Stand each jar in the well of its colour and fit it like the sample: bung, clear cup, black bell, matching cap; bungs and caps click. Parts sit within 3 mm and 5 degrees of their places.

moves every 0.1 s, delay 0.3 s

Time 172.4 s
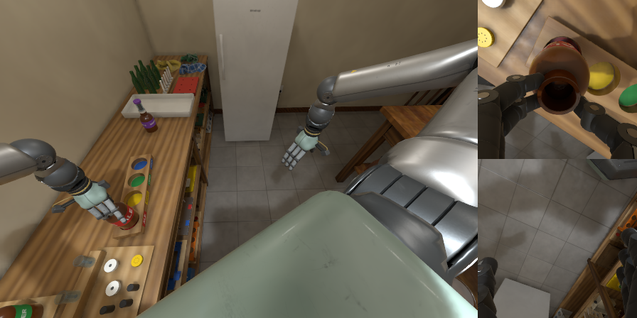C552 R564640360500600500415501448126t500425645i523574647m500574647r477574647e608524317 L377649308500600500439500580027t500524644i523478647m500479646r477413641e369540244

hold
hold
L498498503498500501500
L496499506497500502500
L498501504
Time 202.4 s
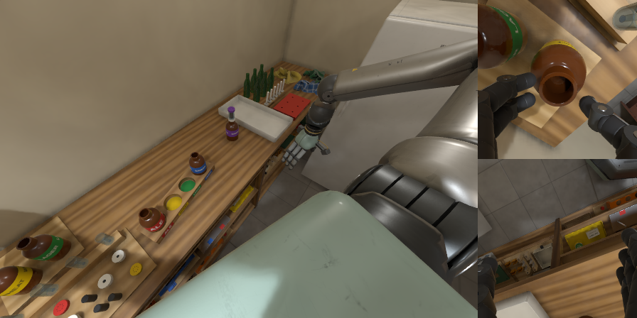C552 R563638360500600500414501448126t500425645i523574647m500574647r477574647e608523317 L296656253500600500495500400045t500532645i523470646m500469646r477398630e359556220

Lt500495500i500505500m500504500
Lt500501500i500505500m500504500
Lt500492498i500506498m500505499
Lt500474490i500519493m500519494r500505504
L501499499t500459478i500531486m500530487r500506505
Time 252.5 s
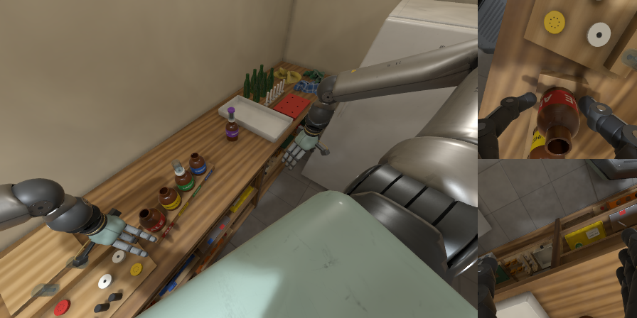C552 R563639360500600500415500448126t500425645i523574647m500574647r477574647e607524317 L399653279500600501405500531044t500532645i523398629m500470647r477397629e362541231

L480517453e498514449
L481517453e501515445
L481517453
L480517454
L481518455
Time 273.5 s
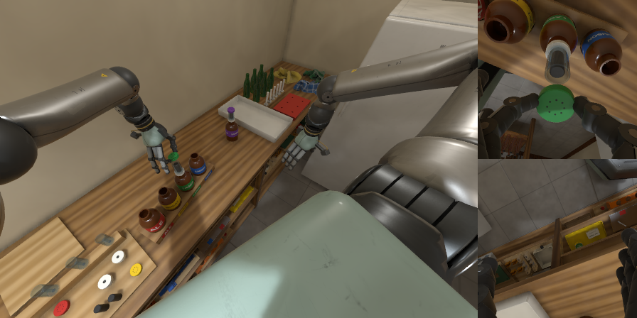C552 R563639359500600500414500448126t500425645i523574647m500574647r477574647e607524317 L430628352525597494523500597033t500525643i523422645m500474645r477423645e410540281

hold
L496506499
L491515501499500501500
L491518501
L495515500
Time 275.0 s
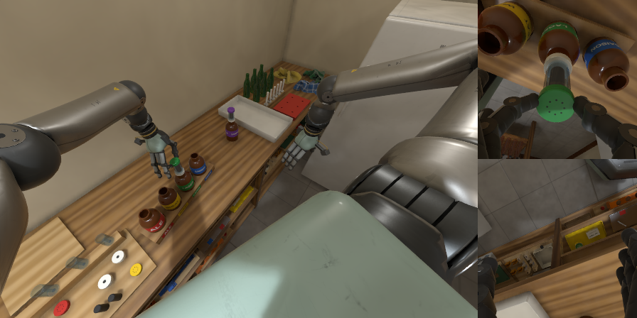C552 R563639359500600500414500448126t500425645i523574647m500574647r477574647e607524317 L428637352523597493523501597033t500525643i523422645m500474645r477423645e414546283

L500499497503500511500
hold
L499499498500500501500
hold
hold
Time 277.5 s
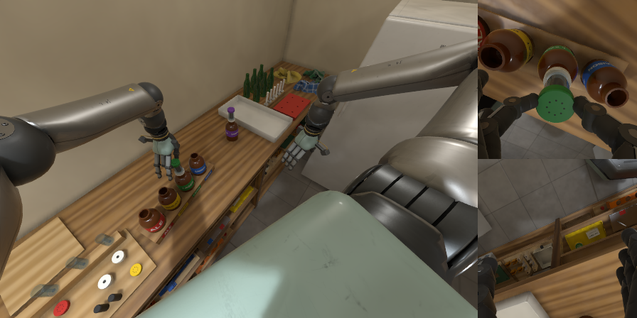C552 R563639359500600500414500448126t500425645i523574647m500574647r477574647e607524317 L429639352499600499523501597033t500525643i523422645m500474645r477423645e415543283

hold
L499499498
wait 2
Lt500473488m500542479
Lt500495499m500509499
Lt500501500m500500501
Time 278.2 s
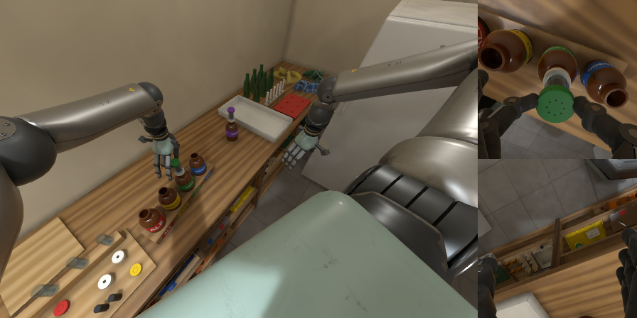C552 R563639359500600500414500448126t500425645i523574647m500574647r477574647e607524317 L428639353499600499523502597033t500525643i523422645m500474645r477423645e415543283

hold
Lt500501499m500501499
Lm500501499
Lt500503500m500498499
Lt500507501i500489494m500495500r500489494
Lt500509501i500486492m500494500r500483491
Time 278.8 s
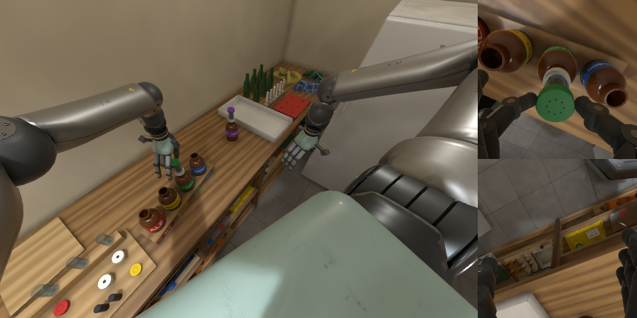C552 R563639359500600500414500448126t500425645i523574647m500574647r477574647e607524317 L428639353499600499523501597039t500527643i523422645m500471646r477423645e415543283

Lt500506501i500486492m500497500
Lt500503501i500488492r500487491
Li500490493r500490492
L500497498i500492494
L500491498i500494496
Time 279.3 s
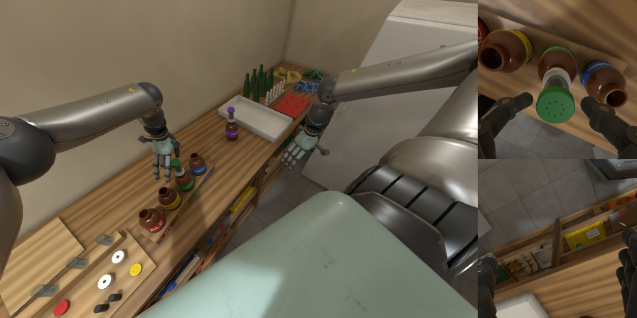C552 R563639359500600500414500448126t500425645i523574647m500574647r477574647e607524317 L428639353499600499523501597051t500535644i523408637m500466646r477406636e415543283

L500484497i500495496r500497498
L500479497
L500478498
L499480497
L499485498i500497497r500499499
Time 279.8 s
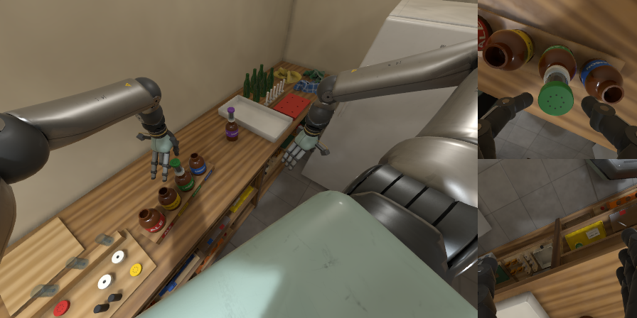C552 R563639359500600500414500448126t500425645i523574647m500574647r477574647e607524317 L428633353499600499523501597051t500535645i523398630m500466646r477397629e414539283

L500492498i500497497
hold
hold
hold
B501496502
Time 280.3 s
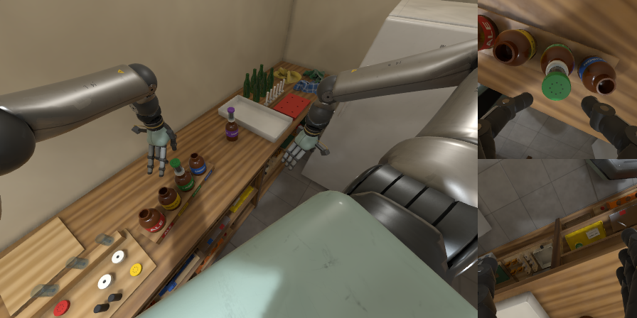C552 R563639359500600500415500448126t500425645i523574647m500574647r477574647e607524317 L428627353499600499523501597051t500535645i523399631m500466646r477399630e414536282

B503487506
B506476510
B508466515
B510458518
B511451521
B513448522
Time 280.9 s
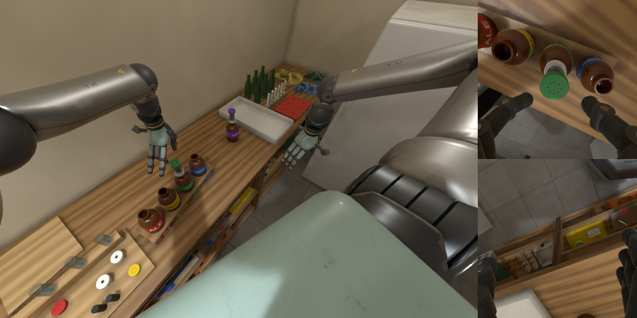C552 R564638360501600501415501448126t500425645i523574647m500574647r477574647e609524321 L429627353500600499523501597051t500535645i523400631m500466646r477399630e418536285

B513448523
B513448523
L496499496 B512451522
B511456519
B509464516
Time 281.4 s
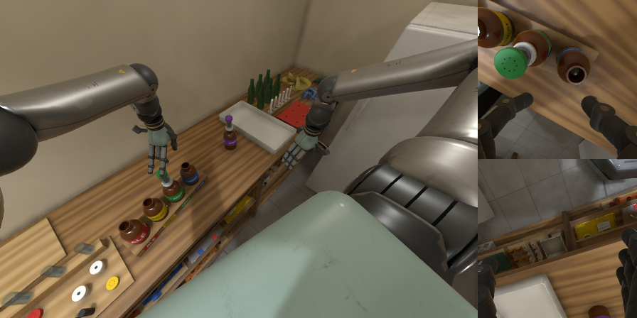C552 R563639359500600500414500448126t500425645i523574647m500574647r477574647e606524316 L428627353499600499523502597051t500535645i523400631m500466646r477399630e414536282

B506473512
B504483508
B502492503
hold
hold
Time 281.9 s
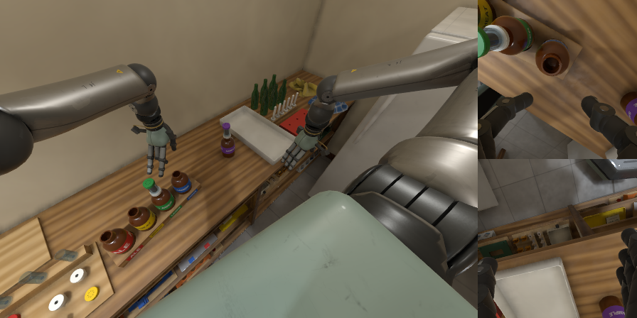C552 R562639359500600500415500448126t500425645i523574647m500574647r477574647e606523315 L428627352499600499523502597051t500535645i523400631m500466646r477399630e412535281

hold
hold
hold
hold
hold
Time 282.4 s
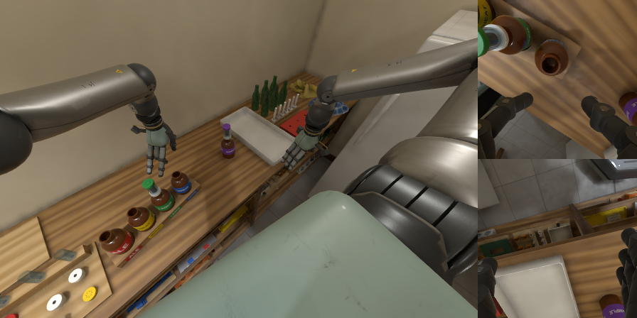C552 R563639360501600501414501448126t500425645i523574647m500574647r477574647e608524317 L428627353499600499523501597051t500535645i523400631m500466646r477399630e415536283

hold
hold
L493497489500499500500t500502500m500498500
L487496480500498500500t500503500m500497500e479488489
L479494471500497500500e467484481
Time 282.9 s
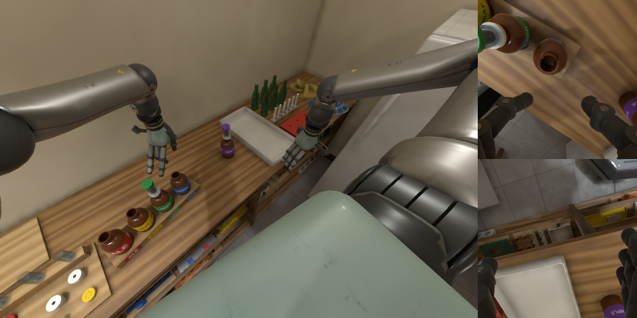C552 R563639359500600500414500448126t500425645i523574647m500574647r477574647e607524317 L428627352499600499523501597051t500535645i523400631m500466646r477399630e414536282

L473494463500496500500
L470494459500495499500e460486471
L467495456500494499500e462485468
L467497455500494500500e464489466
L468500456500494500500
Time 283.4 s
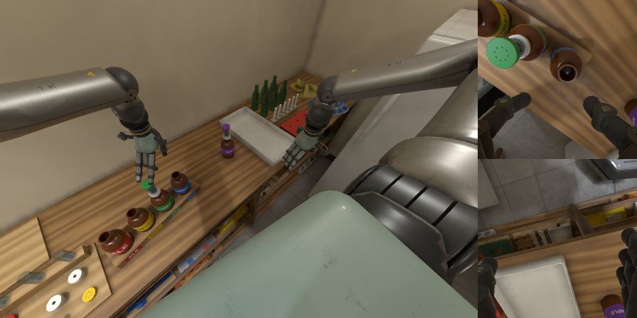C552 R563639359500600500414500448126t500425645i523574647m500574647r477574647e607524317 L420625342499600499518501598056t500537645i523400631m500464646r477399630e399530274

L468503456499494500500
L467507455499494500500
L468511456500493500500
L468514457500493499500
L468515457500494499500
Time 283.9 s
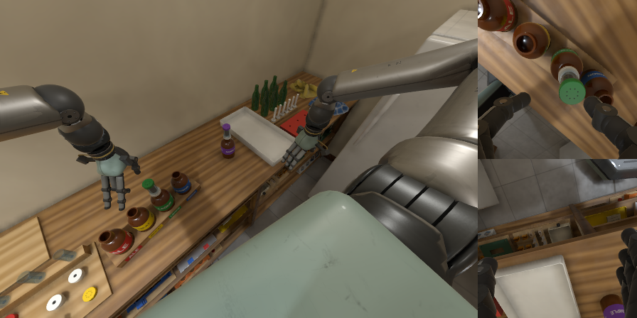C552 R563639360500600500414500448126t500425645i523574647m500574647r477574647e607524317 L402624319499600499507501600056t500538645i523400631m500464646r477399630e379525254

L468515457500494500500
L469515457500493500500
L468516457499493500500
L469515458499493500500
L469515457500493500500
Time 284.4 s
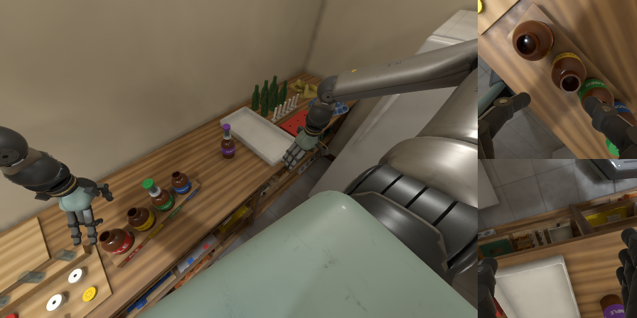C552 R563639360500600500415500448126t500425645i523574647m500574647r477574647e608524317 L385632296500600500495500600056t500538645i523400631m500464646r477399630e365530232

L468515457500493500500
L468515458500493500500
L469515458500493501500
L469516458500493501500
L469515459500493500500
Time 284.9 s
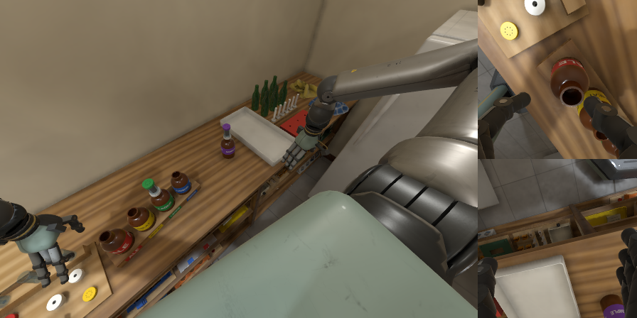C552 R563639360500600500414500448126t500425645i523574647m500574647r477574647e608524317 L366641272501600499480501598056t500538645i523400631m500464646r477399630e358539203

L469515458500493500500e504518463
L469515458500493500500
L469515458500493500500
L469515459500494501500
L469515459500494501500
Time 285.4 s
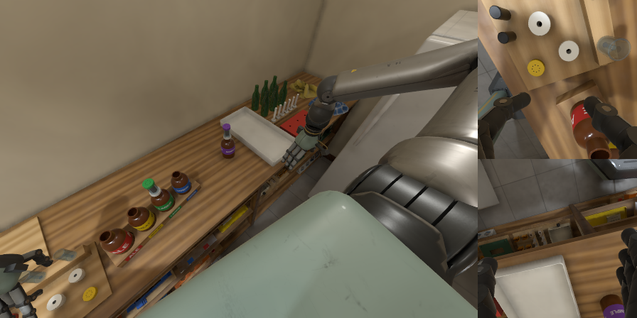C552 R563639360500600500414500448126t500425645i523574647m500574647r477574647e607524317 L350649252500600500469500595056t500538645i523400631m500464646r477399630e358546186

L469515458500493501500
L469515459501493500500
L469515458500494500500
L469515458500494501500
L469515458500494501500
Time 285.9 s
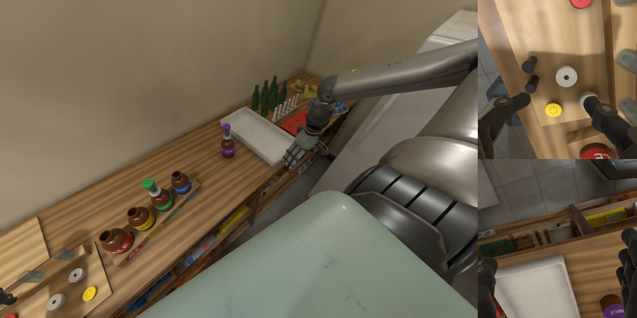C552 R563639360500600500415501448126t500425645i523574647m500574647r477574647e608524318 L333657229500600500457500590056t500538645i523400631m500464646r477399630e363551171

L470515459500494501500
L470516461500494501500
L471519461500495500500
L474523464500496500500
L477523470500496501500e495516519
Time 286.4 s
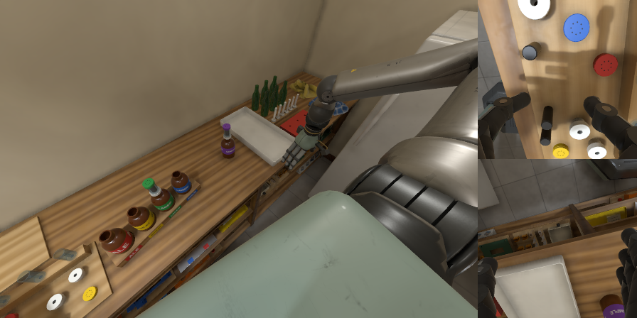C552 R563639360500600500415501448126t500425645i523574647m500574647r477574647e608524318 L315666207500600500447500585056t500538645i523400631m500464646r477399630e364554168

L482520476e497519516
L489516481500498501500
L495508491
hold
R502500499
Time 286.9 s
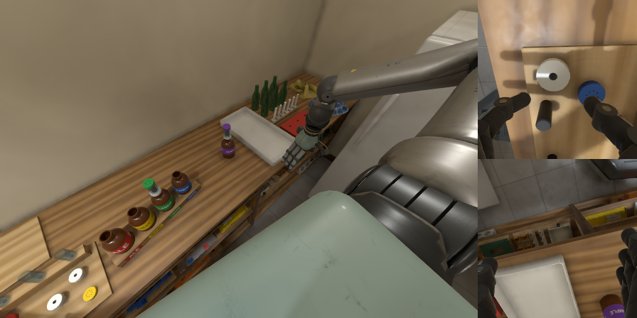C552 R563639360500600500414501448126t500425645i523574647m500574647r477574647e608524318 L302679189501600500440500580056t500538645i523400631m500464646r477399630e362561177

hold
hold
hold
L501499500
L502499501
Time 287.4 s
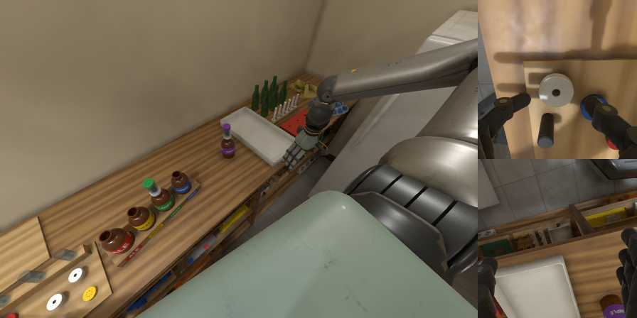C552 R563639360500600500415501448126t500425645i523574647m500574647r477574647e608524318 L300681187500600500440500580056t500538645i523400631m500464646r477399630e361562178

hold
hold
hold
L501504498t500497500i500498498m500503500
L501510497t500495500m500505500
L502514497
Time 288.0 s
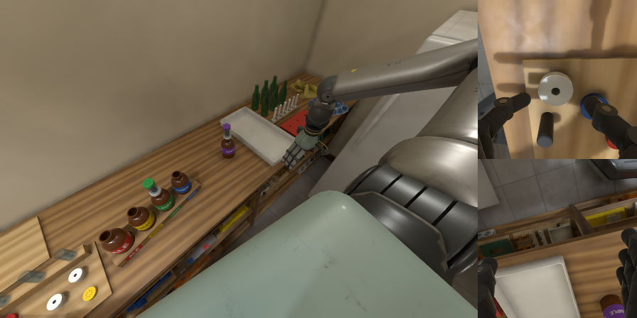C552 R563639360500600500414501448126t500425645i523574647m500574647r477574647e608524318 L300681187500600500440500580056t500538645i523400631m500464646r477399630e361562178

L501514499t500495500m500504500
L501509500t500495500m500504500
Lt500495500m500504500
Lt500495500m500504500
L501499499t500495500m500504500
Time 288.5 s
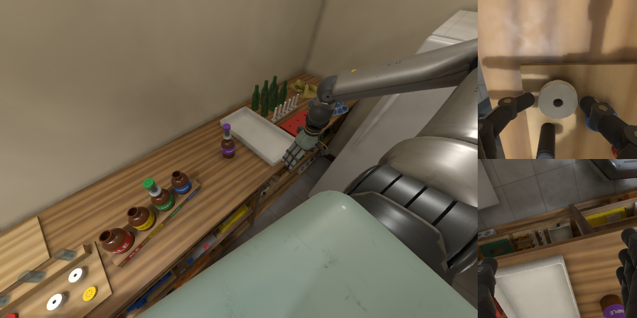C552 R563639360500600500415501448126t500425645i523574647m500574647r477574647e608524318 L300687187500600500440500580047t500533645i523400632m500468646r477399630e361566181

Lt500493498m500511498r500499499
Lt500475491i500500499m500537485r500502501
Lt500461480i500503502m500555465r500504504
L501498500t500457475i500505504m500558456r500507505
L502493500t500456475i500505504m500558456r500506505
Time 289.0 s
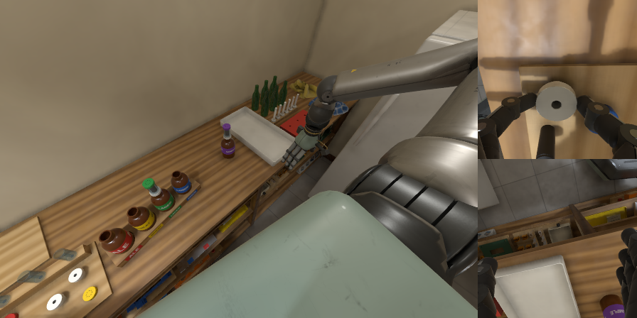C552 R563639360500600500415501448126t500425645i523574647m500574647r477574647e608524318 L300687187500600500440500580037t500528645i523401632m500473646r477400631e361567182

L503487501i500503502r500506505
L506479505t500462480i500503502m500555463r500507504
L511472511t500467485i500505503m500550471r500507504
L516467518t500472489i500507504m500543478r500506504
L521465525t500478493i500507504m500536485
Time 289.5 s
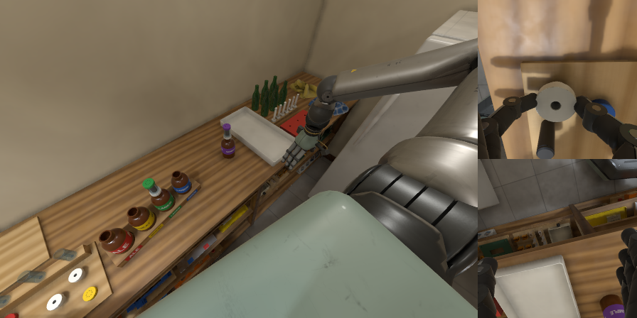C552 R564639360501600500414501448126t500425645i523574647m500574647r477574647e608524318 L301682188500600500440500580034t500526643i523410639m500474646r477409639e362563178

L526471531t500475491m500539481r500497498
L529478536t500470488i500503502m500545476r500496497
L531484538t500465484i500502501m500549470r500496497
L531486539m500549471
L532487539t500471488m500543478r500497498
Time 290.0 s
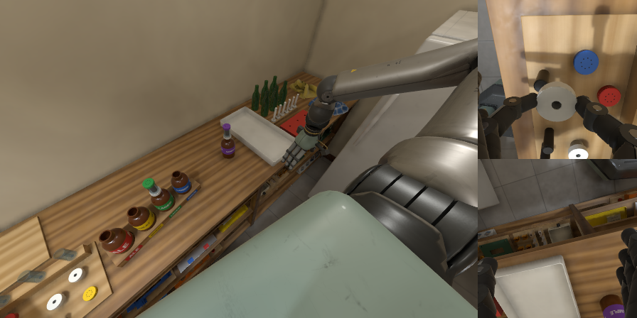C552 R563639360500600500415501448126t500425645i523574647m500574647r477574647e607524318 L311668200499600500440499580035t500527644i523417643m500474646r477416643e364555168

L532488539t500477492i500502501m500535485
L532488539500500499500t500479493m500533486r500496497
L532488538i500501500r500495497
L531488538
L532488539e491496521
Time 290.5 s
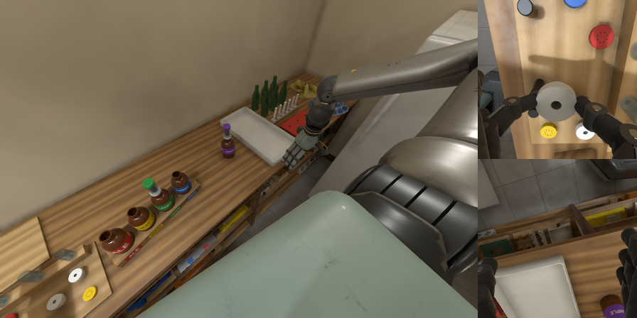C552 R563639360500600500414501448126t500425645i523574647m500574647r477574647e608524318 L328661222499600500440499580035t500527644i523419644m500473646r477418644e365554167

L532488539i500501500r500495497
L531487538
L532488538i500502501
L531487538
L531487539
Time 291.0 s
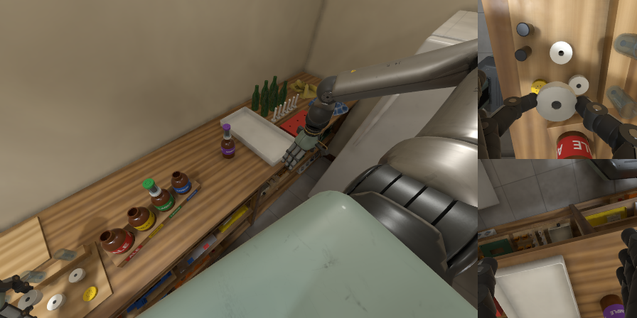C552 R563639360500600500415501448126t500425645i523574647m500574647r477574647e608524318 L345655243500600500440500580036t500527644i523421645m500474646r477414642e361553176

L531487539
L531488538e496495541
Re499500501 L531489538e498490544
Re499502501 L529492535e501488544
L527495532e503488541
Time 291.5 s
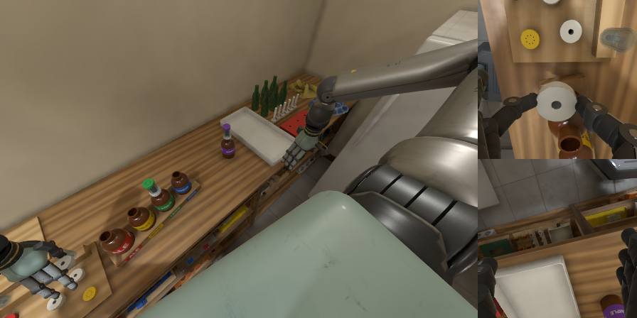C552 R563639360500600500415501448126t500425645i523574647m500574647r477574647e608524318 L364648267500600500440500580036t500527644i523422645m500474646r477412640e357552198

L520500525e504490534
L514505517e504496526
L508504508
hold
hold
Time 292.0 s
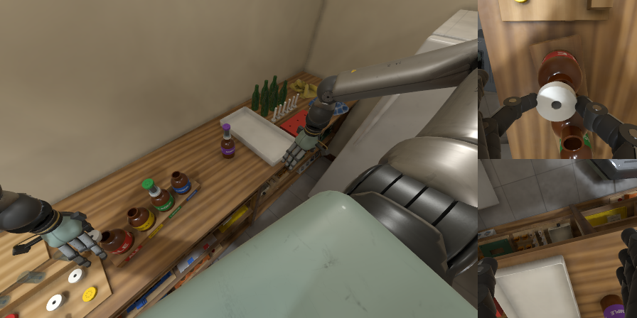C552 R563639360500600500414500448126t500425645i523574647m500574647r477574647e607524317 L376646282500600500440500580036t500527644i523422645m500474646r477411640e358547215

hold
hold
hold
hold
L499500498
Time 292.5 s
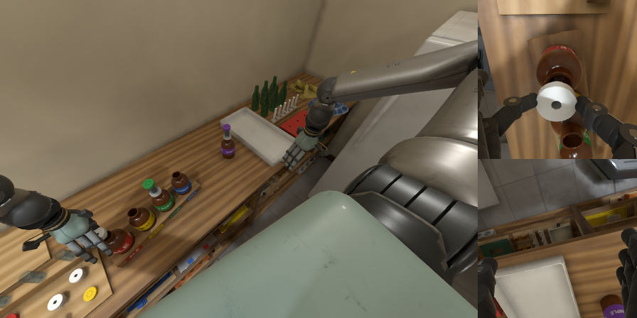C552 R563640360500600500415501448126t500425645i523574647m500574647r477574647e608524318 L377647283500600500440500580036t500527644i523422645m500474646r477411640e358547218

hold
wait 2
L499501501
L499504502
L499506501
L499508500
